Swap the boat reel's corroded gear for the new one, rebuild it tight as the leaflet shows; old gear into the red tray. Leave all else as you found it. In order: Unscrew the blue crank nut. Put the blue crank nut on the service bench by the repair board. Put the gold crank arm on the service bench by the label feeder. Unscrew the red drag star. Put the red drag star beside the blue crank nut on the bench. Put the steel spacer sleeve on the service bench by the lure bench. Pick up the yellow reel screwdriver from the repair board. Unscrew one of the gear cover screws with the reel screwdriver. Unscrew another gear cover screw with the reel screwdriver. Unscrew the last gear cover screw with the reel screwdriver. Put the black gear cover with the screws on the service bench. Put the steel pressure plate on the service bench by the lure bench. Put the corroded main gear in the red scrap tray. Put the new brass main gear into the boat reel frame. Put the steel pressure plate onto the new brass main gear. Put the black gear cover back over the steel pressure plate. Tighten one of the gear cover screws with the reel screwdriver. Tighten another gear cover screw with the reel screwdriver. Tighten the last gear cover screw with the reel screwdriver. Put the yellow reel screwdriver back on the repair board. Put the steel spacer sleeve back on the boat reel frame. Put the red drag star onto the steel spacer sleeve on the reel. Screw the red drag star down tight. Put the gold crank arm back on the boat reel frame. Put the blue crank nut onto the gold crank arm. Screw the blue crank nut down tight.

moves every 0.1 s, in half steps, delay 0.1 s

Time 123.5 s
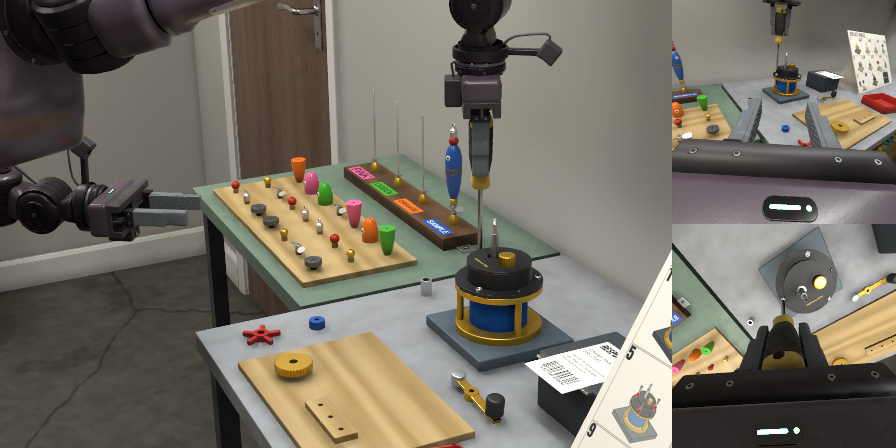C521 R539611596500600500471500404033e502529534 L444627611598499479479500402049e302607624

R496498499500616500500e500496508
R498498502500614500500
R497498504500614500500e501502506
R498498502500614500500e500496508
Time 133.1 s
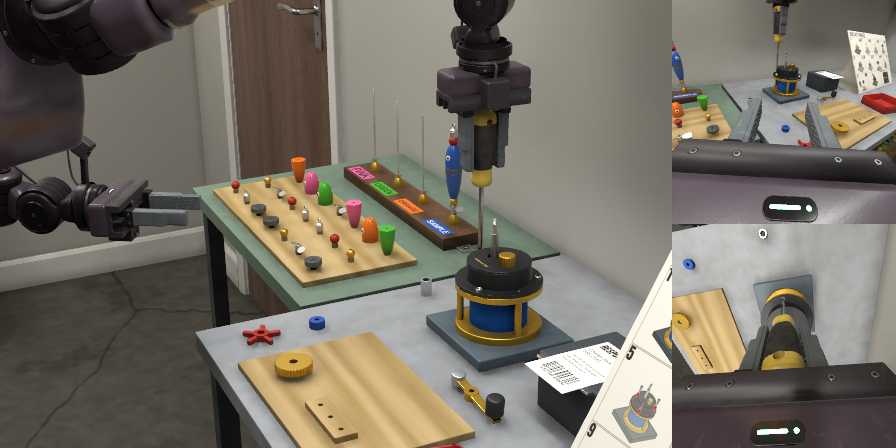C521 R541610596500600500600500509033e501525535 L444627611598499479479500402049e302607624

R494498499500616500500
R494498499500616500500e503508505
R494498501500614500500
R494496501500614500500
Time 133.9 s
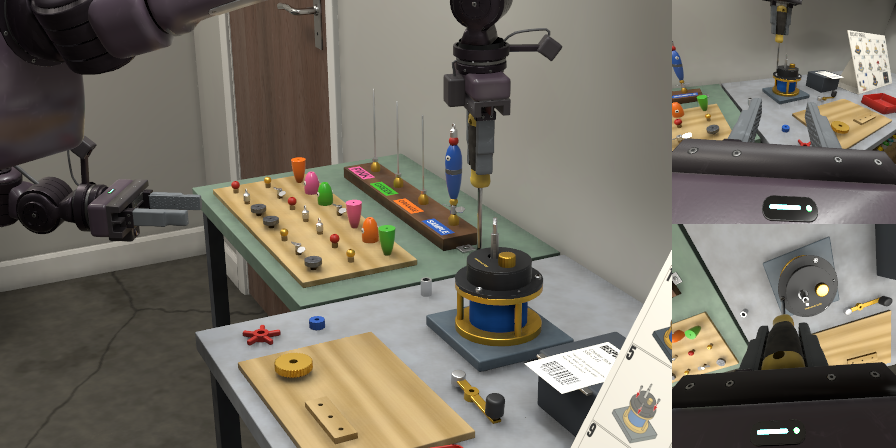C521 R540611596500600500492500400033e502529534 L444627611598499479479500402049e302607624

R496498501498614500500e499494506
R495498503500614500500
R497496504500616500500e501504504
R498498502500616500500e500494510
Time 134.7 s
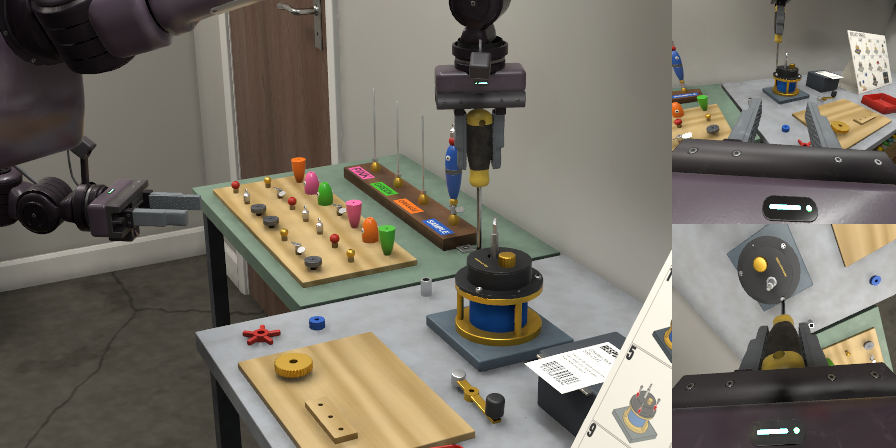C521 R540611597500600500403500525033e502528535 L444627611598499479479500402049e302607624

R498502502500568500500
R496508499500516500500
R496506499500454500500e499492506
R494504499500408500500
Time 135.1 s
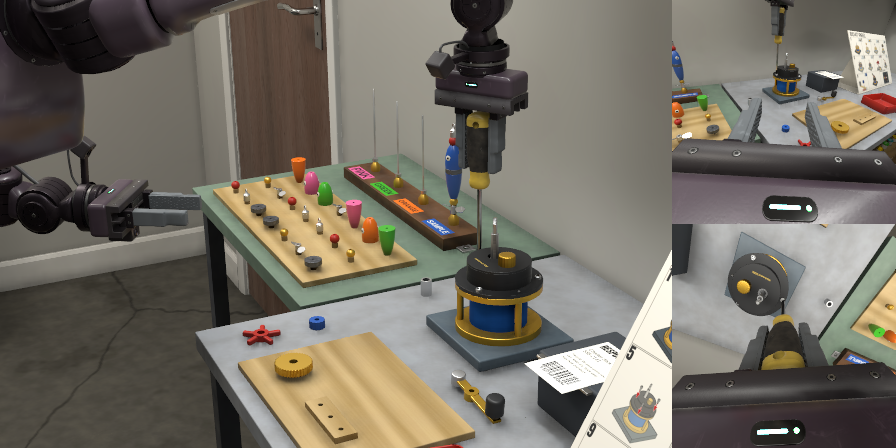C521 R540612597500600500417500556033e502528536 L444627611598499479479500402049e302607624

R494502499500388500500
R494504499500386500500
R494504499500386502500
R496504497502384502500
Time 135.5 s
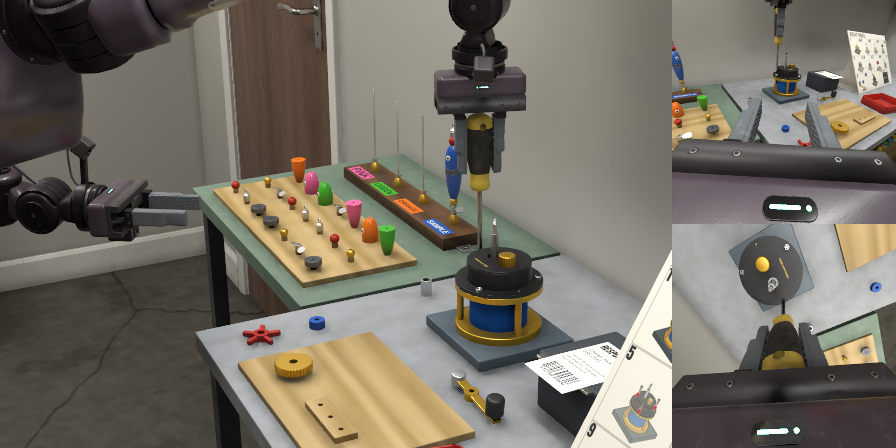C521 R539612597501600499401500487033e502527536 L443627611598499479479500402049e302607624

R496504497502384502500e496488501
R496504497502384500500
R496504497500384500500
R496504497500384500500
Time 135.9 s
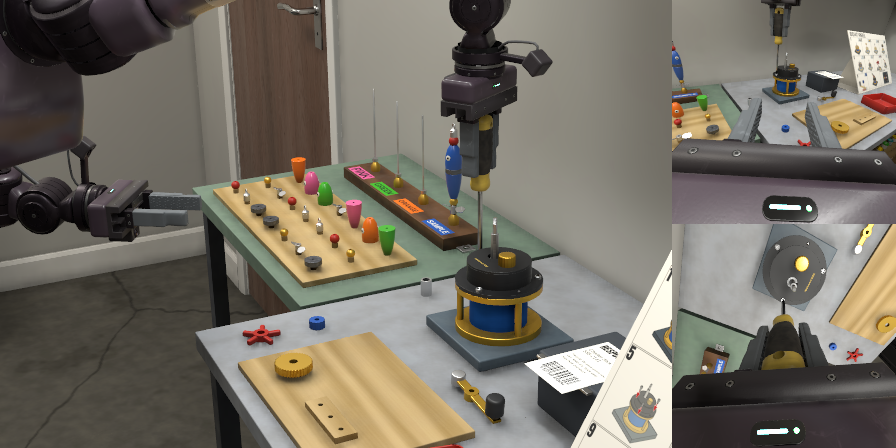C521 R539612596500600500456500410033e501523536 L443627611598499479479500402049e302607624

R498504498500386502500
R498504498500386502500e500500500
R498504498502384502500e502508498
R498504498502384502500
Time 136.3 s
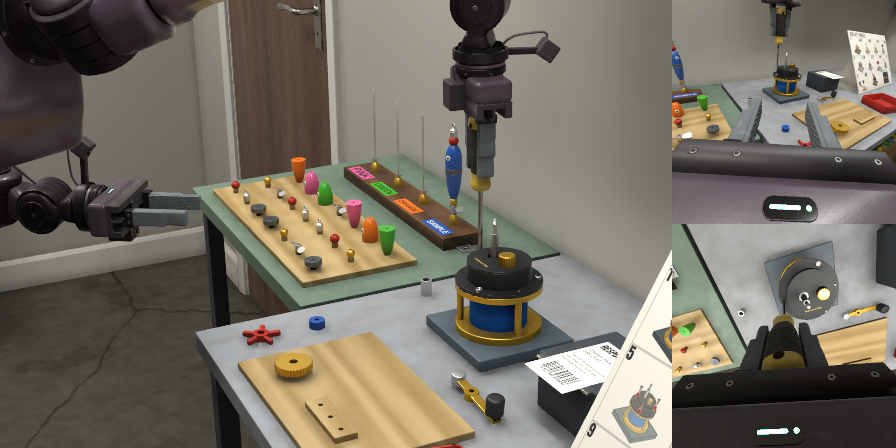C521 R540612596500600499530499405033e500522537 L443627611598499479479500402049e302607624

R498504498502386500500e502506498
R498504500500386500500
R500504500500384502500
R500504500500384502500e503506507
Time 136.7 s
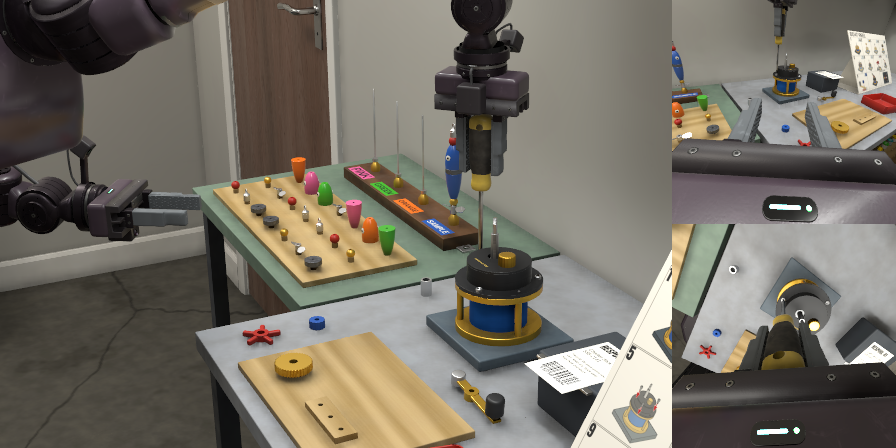C521 R540612596500600500592500461033e500523536 L443627611598499479479500402049e302607624

R498504502500386500500
R498504502500386500500
R498504502502384500500
R498504502502392500500
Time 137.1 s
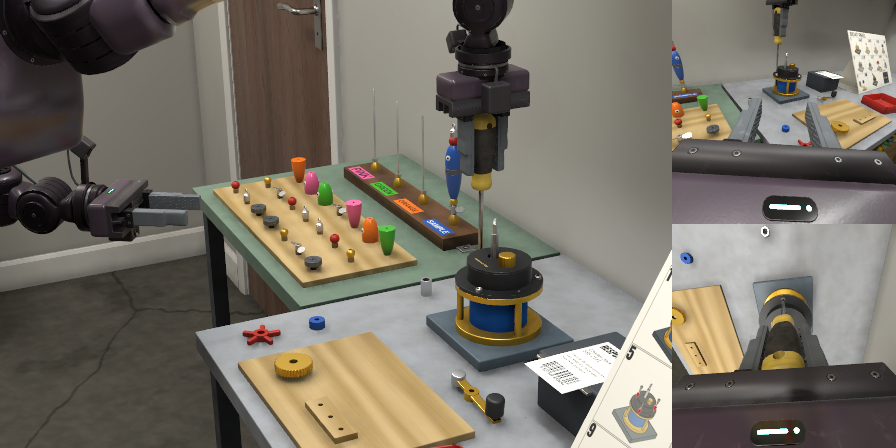C521 R541612596500600500589500546033e500522538 L443627611598499479479500402049e302607624

R498504502500432500500
hold
hold
hold
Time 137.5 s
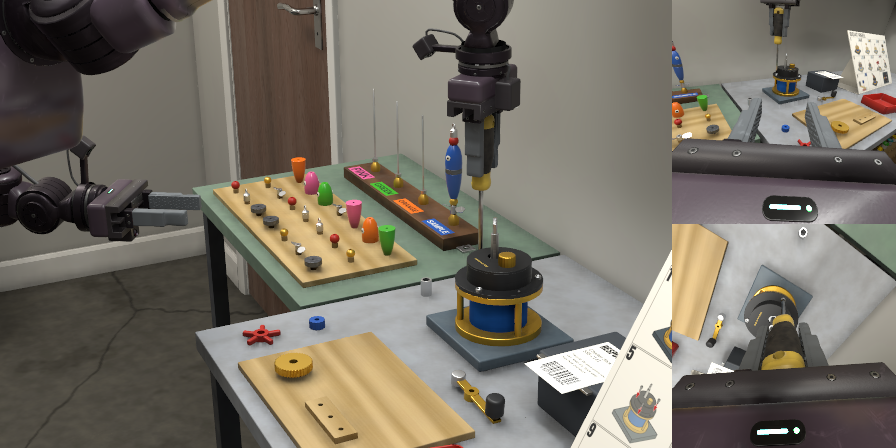C521 R541612597500600500554500584033e500520539 L443627611598499479479500402049e302607624

R498494500
R498488500502508500500
R496488497500548500500
R494492497500592500500
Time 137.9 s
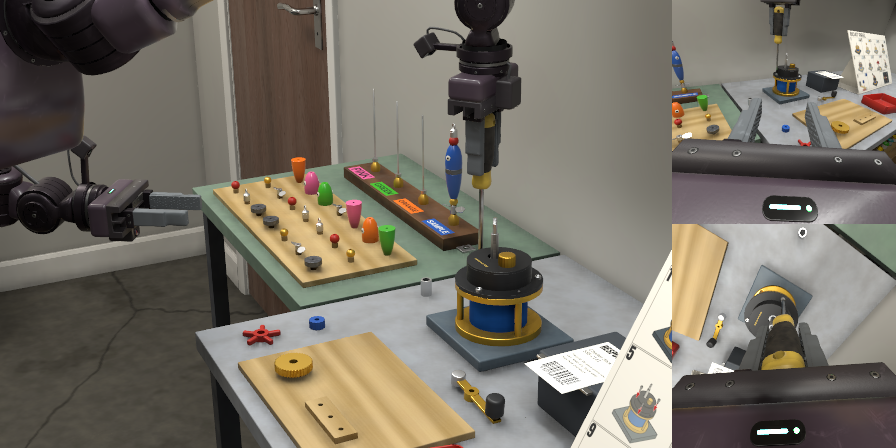C521 R541611597500600500560500580033e500520538 L444627611598499479479500402049e302607624

R494496497500612498500
R494498497500614498500
R496498497500614500500
R496498499500614500500e504510503
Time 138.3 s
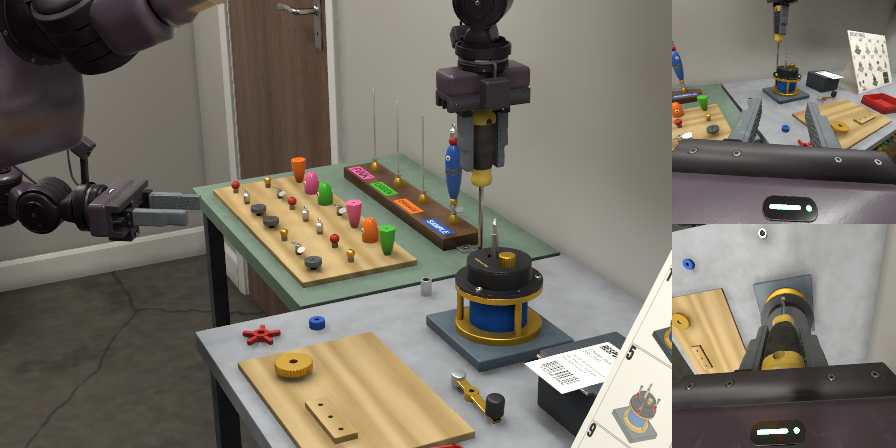C521 R540610596500600500600500509033e501525535 L444627611598499479479500402049e302607624

R494498499500614500500
R494496499500614500500
R494496499500616500500
R494498501500616500500e502508500
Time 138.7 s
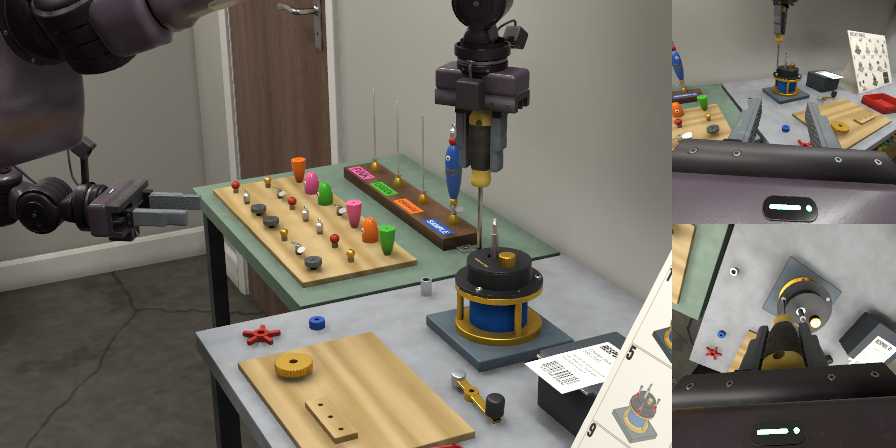C521 R540610596500600500571500430033e502527534 L444627611598499479479500402049e302607624

R494498501500614500500
R496498501500614498500e502504502
R496498501498614500500e499494506
R495496503500614500500
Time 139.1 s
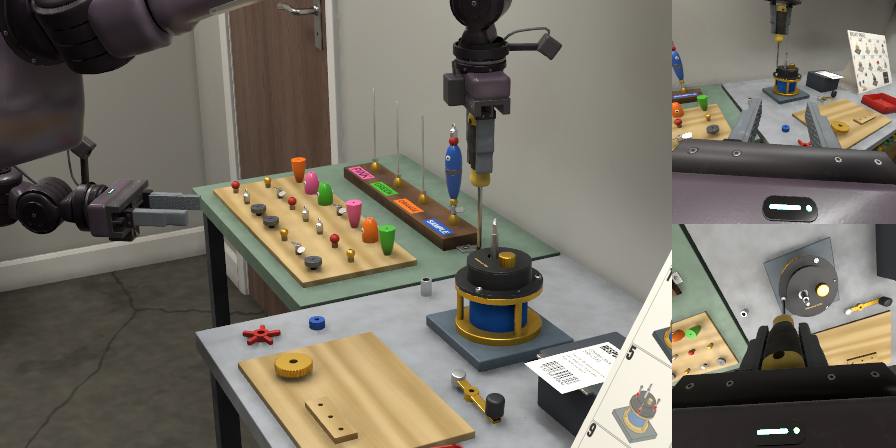C521 R540611596500600500492500400033e502528534 L444627611598499479479500402049e302607624

R497496504500616500500
R498498502500616500500e500496508
R498498502500614500500
R496496501500614500500
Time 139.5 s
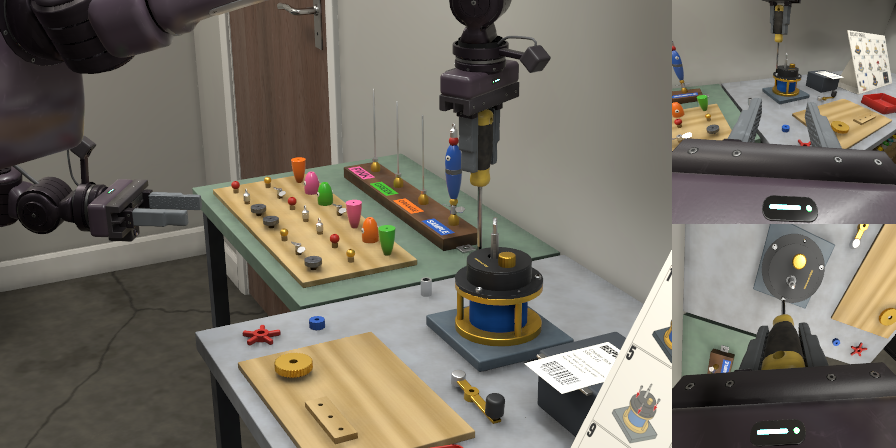C521 R540610597500600500418500442033e502528535 L444627611598499479479500402049e302607624

R498498500500616500500e500498508
R498498502500616500500
R498496502500614500500e500498508
R498500500500606500500e498492508
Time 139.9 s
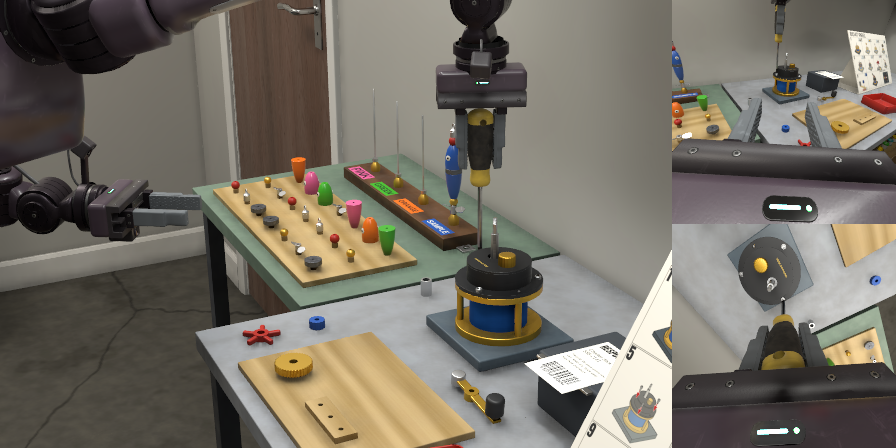C521 R540610597500600500401500515033e502528535 L444627611598499479479500402049e302607624

R498502500500566500500
R498506500500516500500
R496506499500456500500
R494504501500410500500e499490506
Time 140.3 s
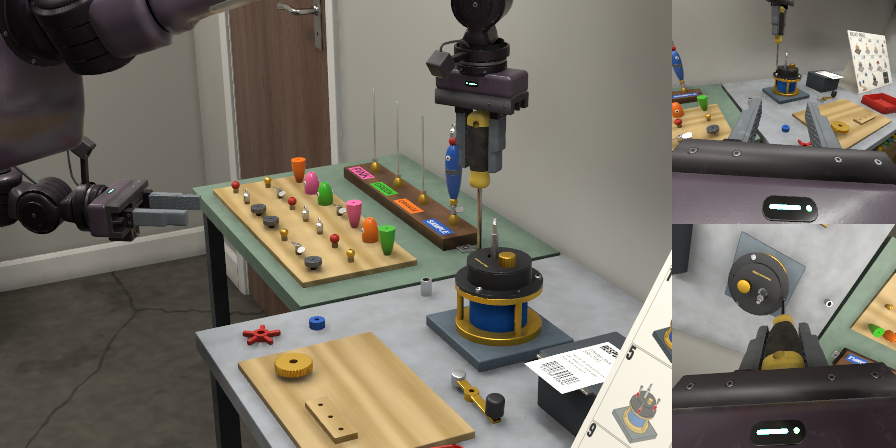C521 R540611597500600500420500560033e502528536 L444627611598499479479500402049e302607624

R494502501500390500500
R494504499500388500500
R494504497502388500500
R496504497502388502500
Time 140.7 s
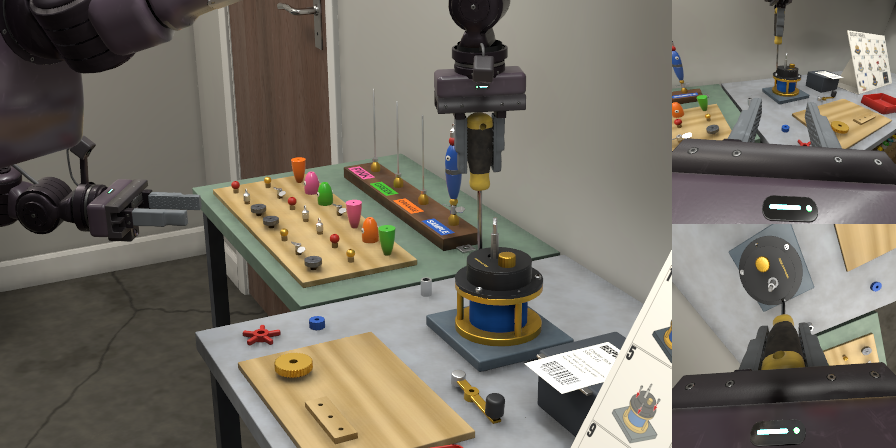C521 R539612597501600499402501478033e501525536 L443627611598499479479500402049e302607624

R496504497500386502500
R496504497500386500500e495484505
R496504497500388500500
R496504497500388500500e500500502
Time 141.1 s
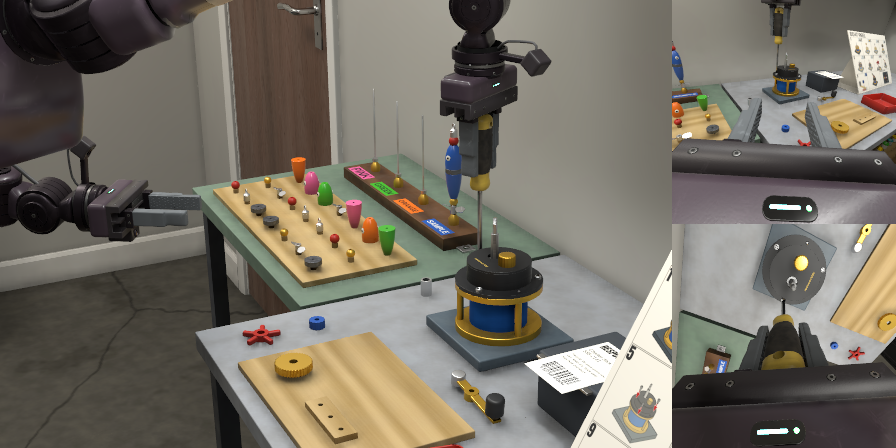C521 R539612596500600500444500417033e501523536 L444627611598499479479500402049e302607624

R498504498500386502500
R499504496502386502500e502504500
R498504498502388502500
R498504498500388500500e502506500
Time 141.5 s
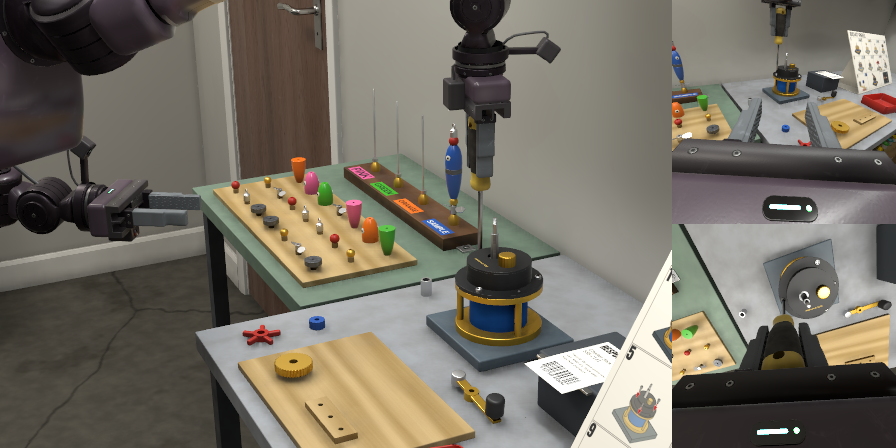C521 R540612596500600500527500404033e500522536 L443627611598499479479500402049e302607624

R498504500500386500500
R500504498500388502500
R500504500500388502500e501502504
R500504500502386500500e506514501
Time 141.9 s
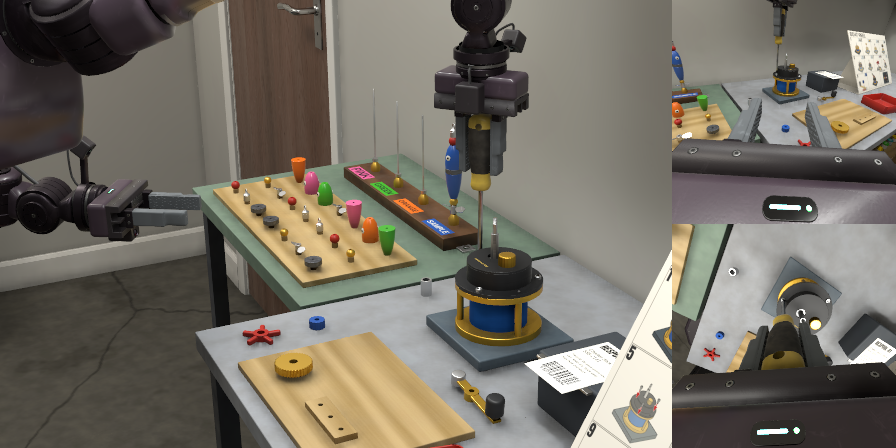C521 R540612596500600500594500467033e500522537 L443627611598499479479500402049e302607624

R498504500502386500500
R498504500502394500500e504508503
R498504500500434500500
R498504500
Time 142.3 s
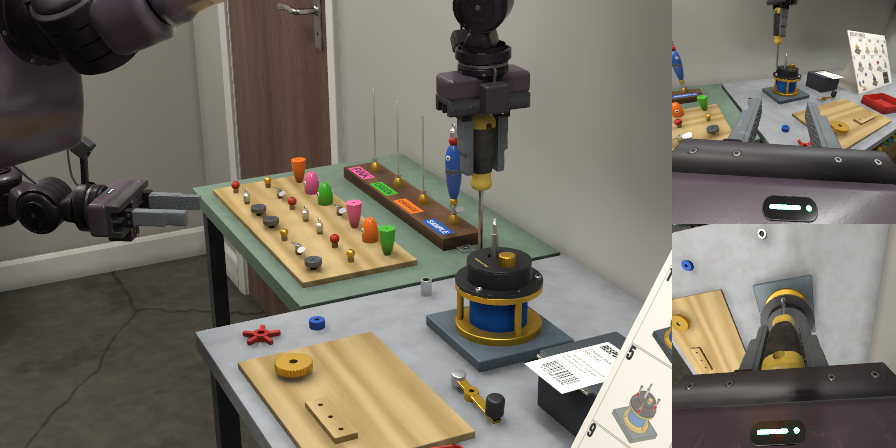C521 R540612596500600500592500538033e501523537 L443627611598499479479500402049e302607624

hold
hold
R498500500
R498494500
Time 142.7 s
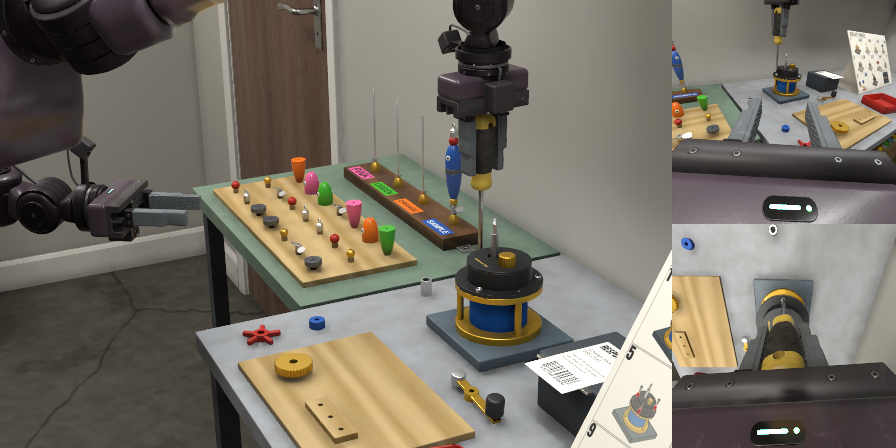C521 R541612596500600500588500548033e501523537 L443627611598499479479500402049e302607624

R496484499
R496478499500502500500
R492484498500516500500
R488492500500534500500
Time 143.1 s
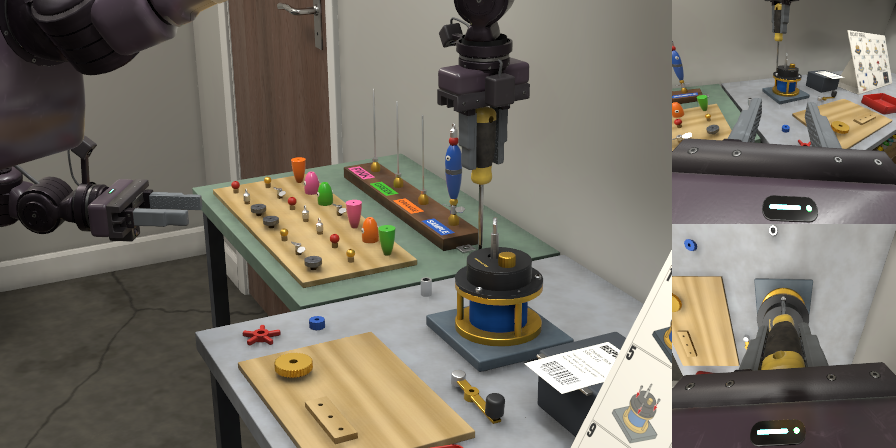C521 R540609596500600500590500543033e500522536 L444627611598499479479500402049e302607624

R482496499500562500500
R476496497500586500500
R474496495500598498500
R475496493500604500500
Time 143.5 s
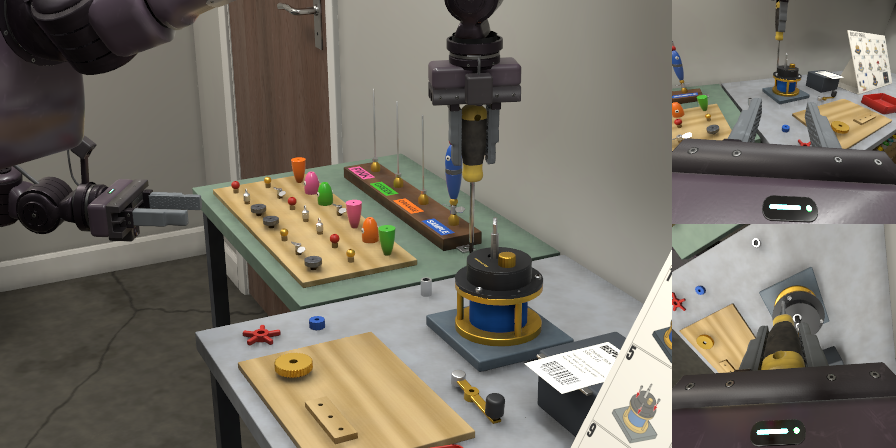C521 R536609596500600500599500485033e501525533 L444627611598499479479500402049e302607624

R478496490500608500500
R480498486500608500500e499508484
R483498482500606500500e498506481
R485496481500606500500e498508481
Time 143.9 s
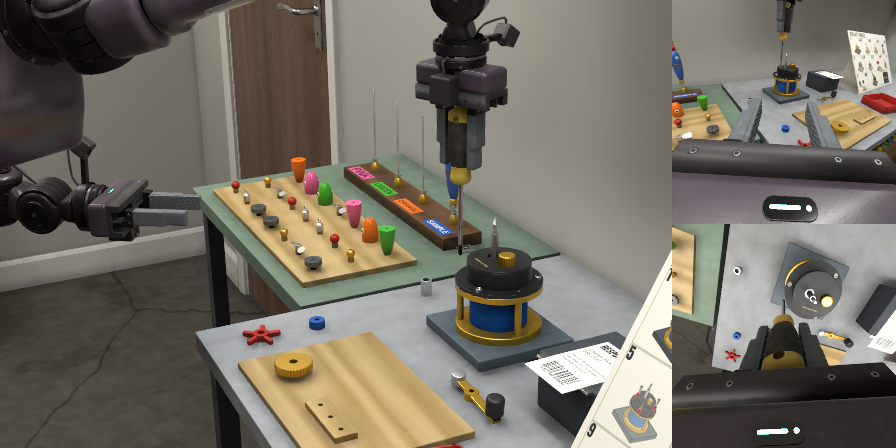C521 R533609593500600500565500424033e501527529 L444627611598499479479500402049e302607624

R488498479500608500500e497506483
R488498479500608500500e495500483
R490498478500606500500e495498485
R492498478498606500500e495498485
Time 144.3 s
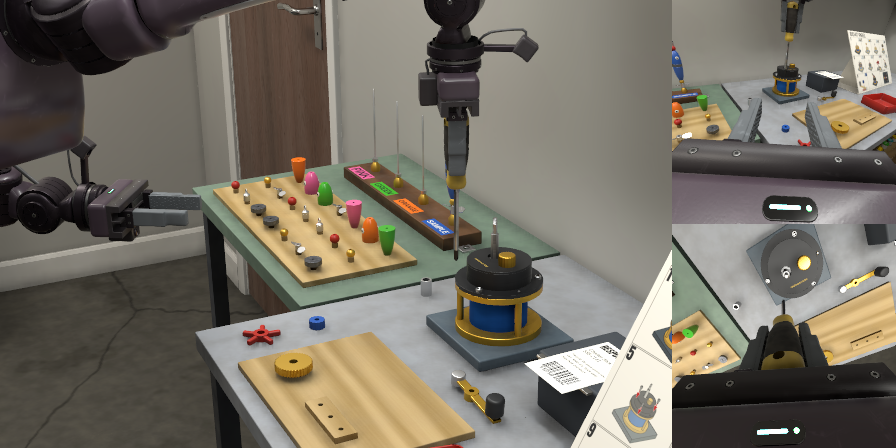C521 R531609588500600500480500402033e499529523 L444627611598499479479500402049e302607624

R494496478498608500500e495500485
R496496477500608500500e495500485
R498498477500608500500e495500485
R498498477500606500500e494498487
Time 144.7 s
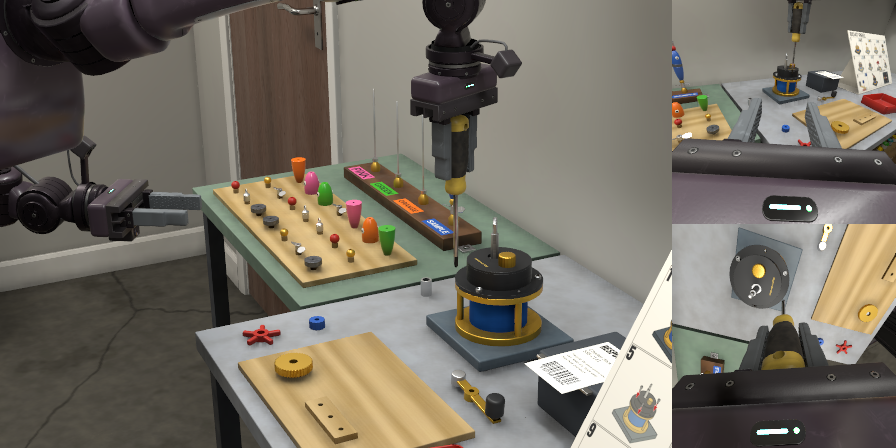C521 R530608583500600500415500448033e498529519 L444627611598499479479500402049e302607624

R500498478500606500500e494498487
R504496480500608500500e494498487
R506498479500608500500e496498491
R508500481500608500500e497498495
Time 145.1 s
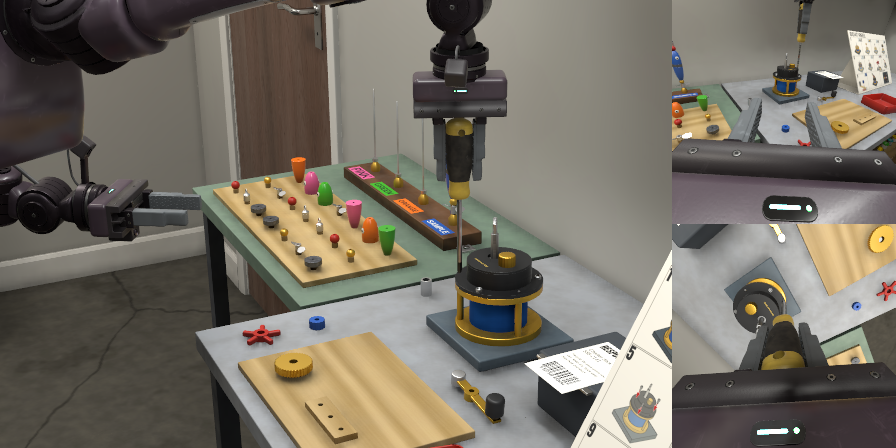C521 R531608579500600500401500517033e497529516 L444627611598499479479500402049e302607624

R511500486498606500500
R516500489498606500500
R518502491500600500500e503504505
R516504493500588498500e502500502
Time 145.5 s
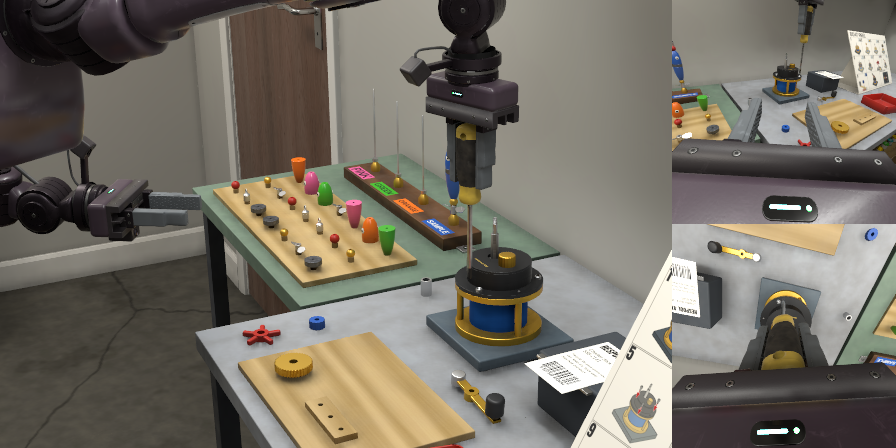C521 R535609576499600500451500587033e497530516 L444627611598499479479500402049e302607624

R509502496500562498500e502502502
R503502496500536500500e501498504
R500500498500516500500
hold
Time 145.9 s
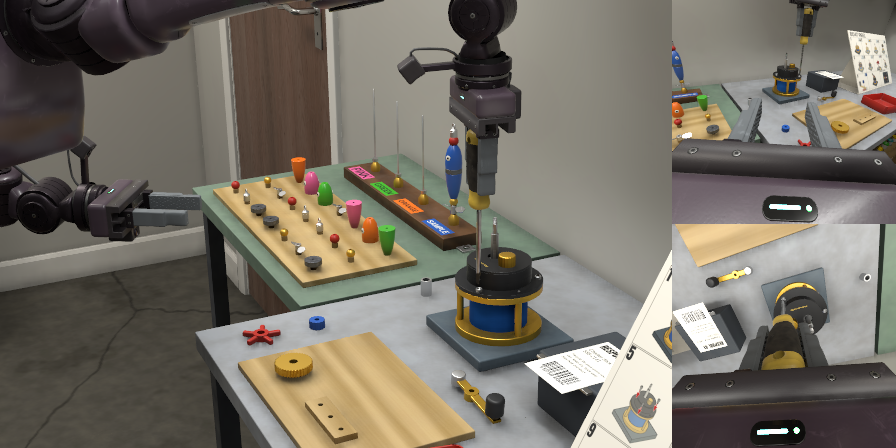C521 R537610575500600500482500598033e497529516 L444627611598499479479500402049e302607624

hold
hold
R496500499500502500500
R496504499
R496506499
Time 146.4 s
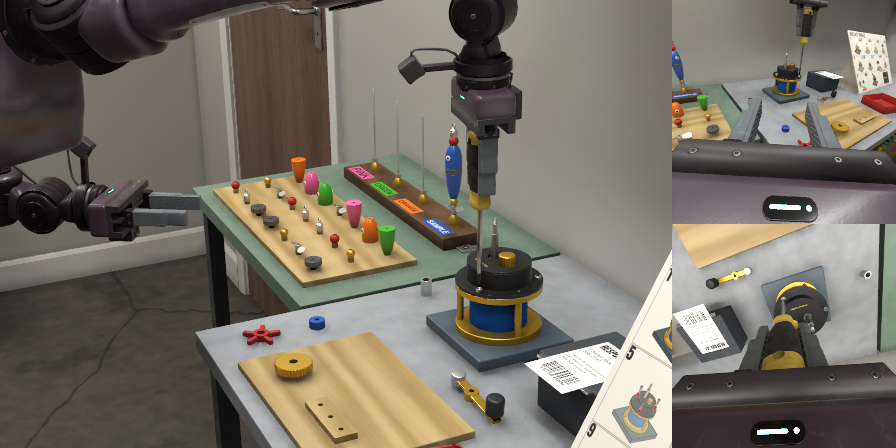C521 R537611575500600500483500599033e497530516 L444627611598499479479500402049e302607624

R496506499
R496506499
R498504500
R496504499
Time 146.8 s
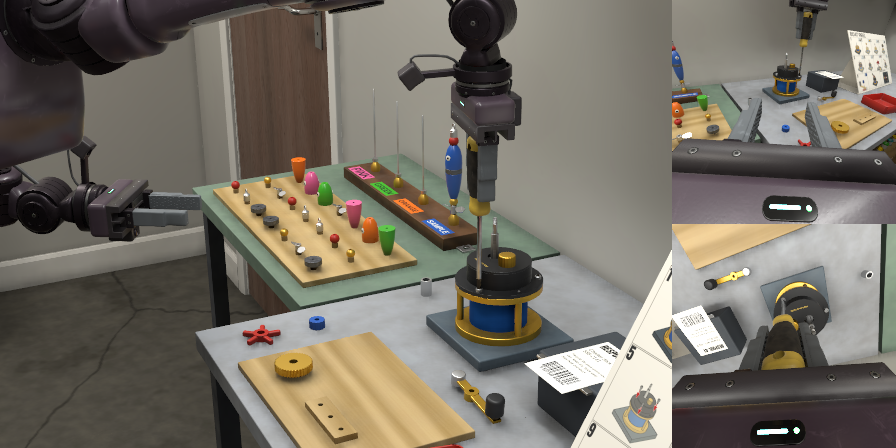C521 R537613575500600500483500599033e497530516 L444627611598499479479500402049e302607624

R496506499500492498500
R496506501500454500500
R498506502500412500500
R496506501500392500500e500496502
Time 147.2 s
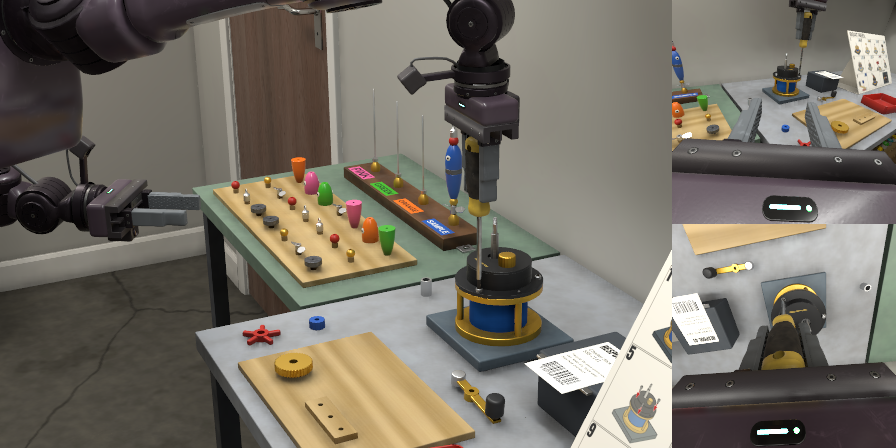C521 R537613575500600500451500587033e497530516 L443627611598499479479500402049e302607624

R496506499500388500500
R496506499502388500500
R496506499502390500500
R494506499500388500500
